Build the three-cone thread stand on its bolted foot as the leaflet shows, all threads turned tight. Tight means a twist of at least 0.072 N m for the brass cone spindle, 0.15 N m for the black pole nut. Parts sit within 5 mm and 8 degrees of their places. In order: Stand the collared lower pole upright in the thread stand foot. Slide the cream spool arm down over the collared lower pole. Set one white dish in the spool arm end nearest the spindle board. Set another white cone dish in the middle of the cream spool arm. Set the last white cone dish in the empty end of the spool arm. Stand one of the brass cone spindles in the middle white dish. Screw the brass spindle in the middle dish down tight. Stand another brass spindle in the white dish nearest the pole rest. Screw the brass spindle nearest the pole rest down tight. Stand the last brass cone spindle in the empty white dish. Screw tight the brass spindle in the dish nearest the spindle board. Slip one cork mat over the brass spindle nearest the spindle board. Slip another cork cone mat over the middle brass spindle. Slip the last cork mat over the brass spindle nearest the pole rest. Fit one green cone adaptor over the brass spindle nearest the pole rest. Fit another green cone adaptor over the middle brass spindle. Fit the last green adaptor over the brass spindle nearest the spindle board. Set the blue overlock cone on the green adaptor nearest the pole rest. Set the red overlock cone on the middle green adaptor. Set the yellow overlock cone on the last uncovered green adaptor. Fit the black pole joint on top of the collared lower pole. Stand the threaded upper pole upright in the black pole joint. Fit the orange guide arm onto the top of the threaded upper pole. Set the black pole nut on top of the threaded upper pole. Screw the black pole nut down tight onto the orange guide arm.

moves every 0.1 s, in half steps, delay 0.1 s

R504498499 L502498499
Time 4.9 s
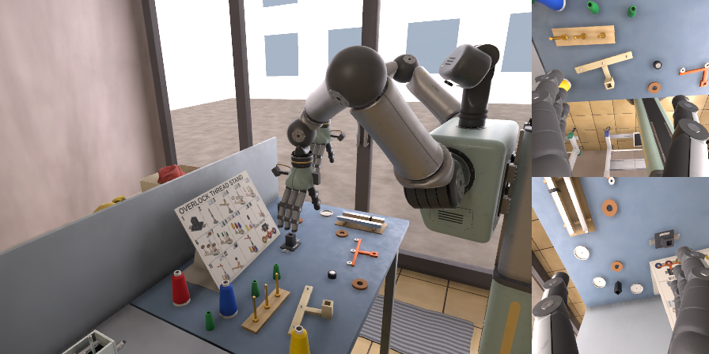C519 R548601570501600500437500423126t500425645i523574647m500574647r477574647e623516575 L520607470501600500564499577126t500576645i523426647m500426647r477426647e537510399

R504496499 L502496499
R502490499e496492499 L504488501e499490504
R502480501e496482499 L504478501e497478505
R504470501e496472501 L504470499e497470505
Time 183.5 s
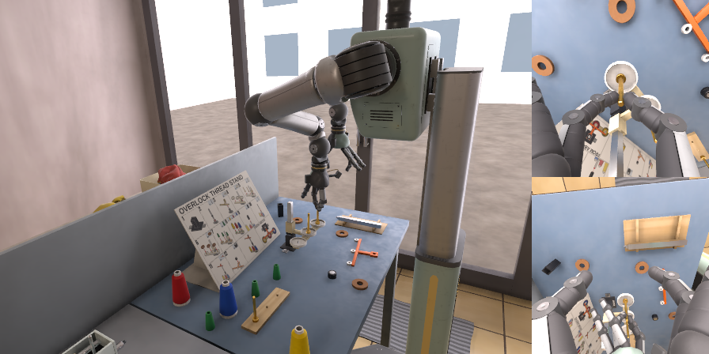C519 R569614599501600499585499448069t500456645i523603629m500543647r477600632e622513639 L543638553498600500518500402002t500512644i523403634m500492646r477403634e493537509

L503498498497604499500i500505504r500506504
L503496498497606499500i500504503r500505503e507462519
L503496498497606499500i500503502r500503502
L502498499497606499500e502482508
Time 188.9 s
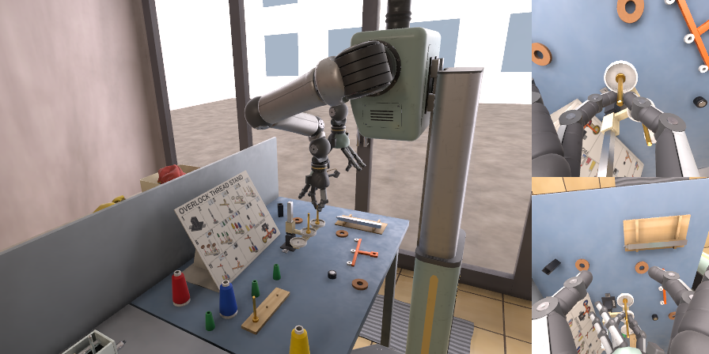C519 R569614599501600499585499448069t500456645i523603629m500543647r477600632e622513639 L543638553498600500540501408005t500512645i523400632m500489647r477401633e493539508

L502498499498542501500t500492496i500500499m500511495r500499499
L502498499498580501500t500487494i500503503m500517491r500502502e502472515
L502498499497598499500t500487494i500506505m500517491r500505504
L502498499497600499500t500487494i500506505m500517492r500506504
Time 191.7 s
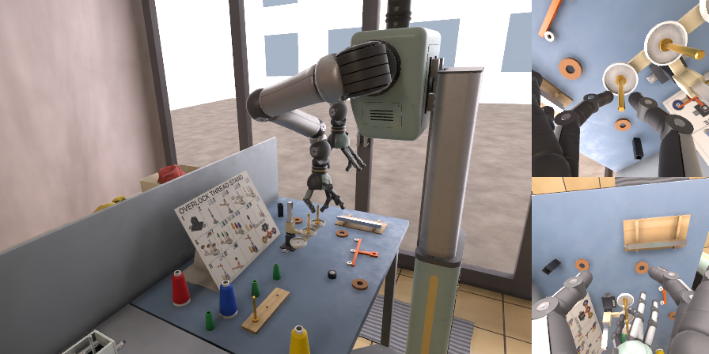C519 R569614599501600500585499448069t500456645i523603629m500543647r477600632e622513639 L543642553497600500403497477018t500520645i523406635m500484646r477407637e495534512

L498548497t500499500i500495497m500499500r500494495
L498534497i500496497r500496497
L501518497i500497498
L501506497
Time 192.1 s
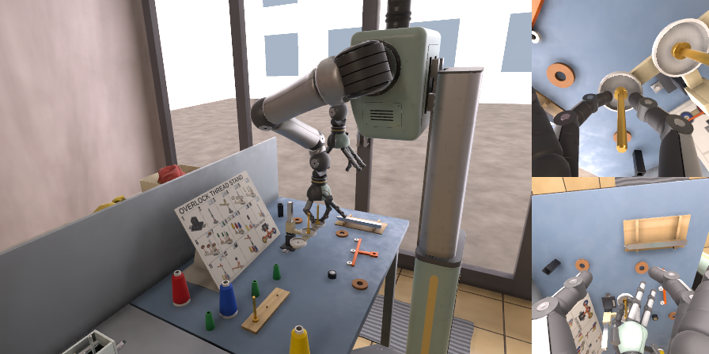C519 R569614599501600499585499448069t500456645i523603629m500543647r477600632e622513639 L543651553497600500403497477019t500519645i523399631m500483647r477398630e497541511

Li500497497
Li500498498r500498498
Lr500498498
Lt500499500m500502500
L501500497t500495500m500505500
L500502496
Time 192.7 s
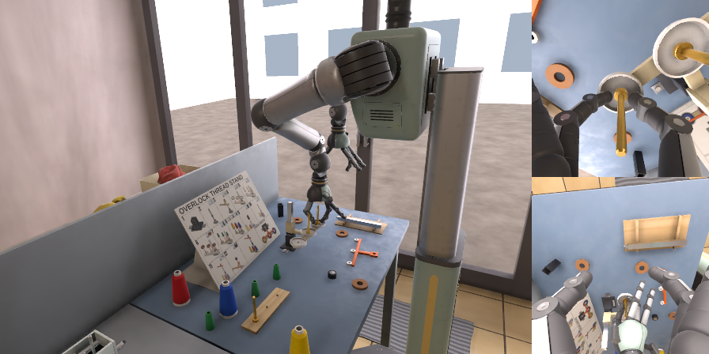C519 R569614599501600499585499448069t500456645i523603629m500543647r477600632e622513639 L543652553497600500403497477017t500518645i523400631m500483647r477399631e498541511

Lt500501500m500505500r500498498
Lt500496498i500498498m500507497
Lt500487494i500501501m500521490r500501501
Lt500478489i500504503m500532481r500504503
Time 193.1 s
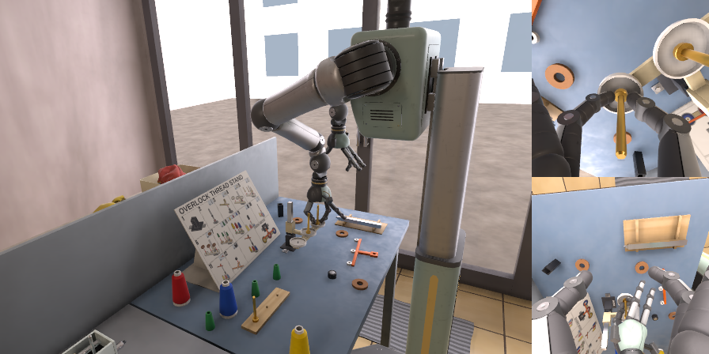C519 R569614599501600499585499448069t500456645i523603629m500543647r477600632e622513639 L543652553497600500403497477012t500516645i523400631m500487646r477400631e497542511

Lt500477489i500506505m500533481r500507505
L500502496t500483492i500506505m500525486r500507505
Lt500483492i500506505m500526485r500507505
Lt500482491m500528484r500507504
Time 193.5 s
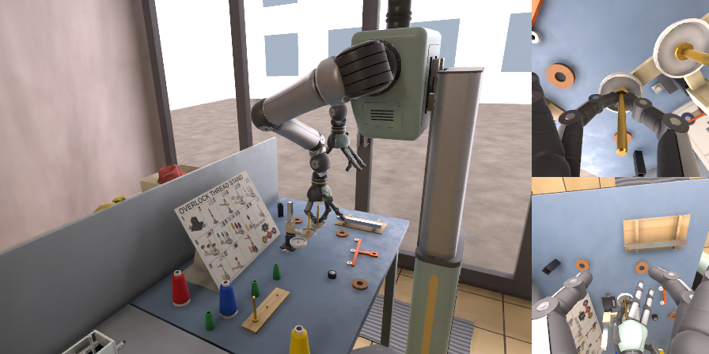C519 R569614599501600499585499448069t500456645i523603629m500543647r477600632e622513639 L543652553497600500403497477004t500512643i523406636m500491644r477407636e497541511

L500502496499504498500t500481491m500529483r500507504
L500502496499516498500t500481490i500501501m500530482r500507504
L500502496498528501500t500480490r500507504e504502502
L500502496499534503500i500501500m500531481r500507504e503510498
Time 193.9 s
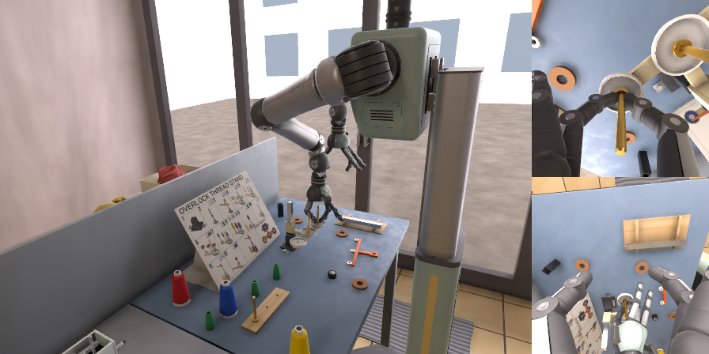C519 R569614599501600499585499448069t500456645i523603629m500543647r477600632e622513639 L543652553498600500401498484004t500512643i523410640m500491644r477415641e497541511

L500502496498536501500
L500502496498536501500
L500504496500536500500i500505503r500502501
L500502496500536500500i500506503e501500502
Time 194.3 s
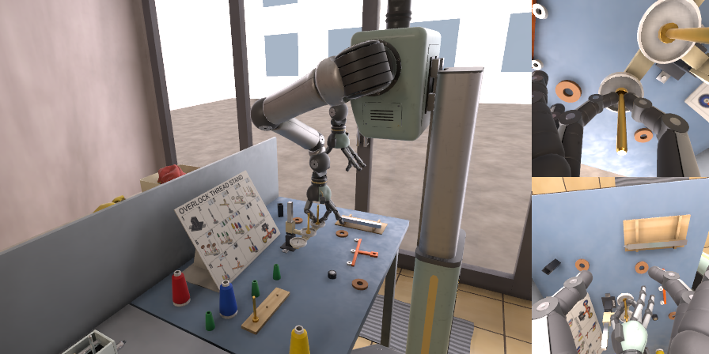C519 R569614599501600499585499448069t500456645i523603629m500543647r477600632e622513639 L543652553498600500401498510004t500512643i523412640m500491644r477420645e497541511

L500502496498534501500e502510496
L500504496498526501500
L500504496499518503500i500504502r500501500
L501498497500494500500
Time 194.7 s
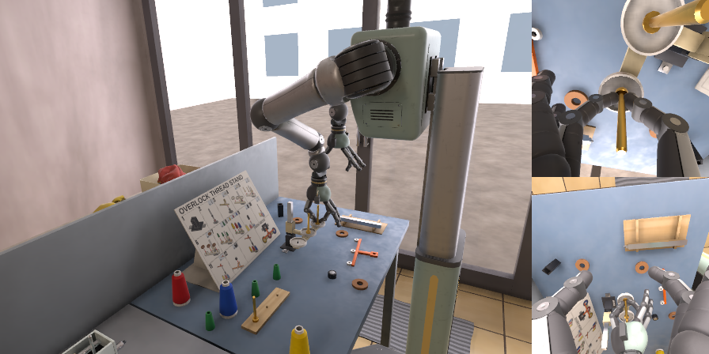C519 R569614599501600499585499448069t500456645i523603629m500543647r477600632e622512639 L543652553498600500405499530004t500512643i523418643m500491644r477421645e497541511

hold
hold
hold
hold
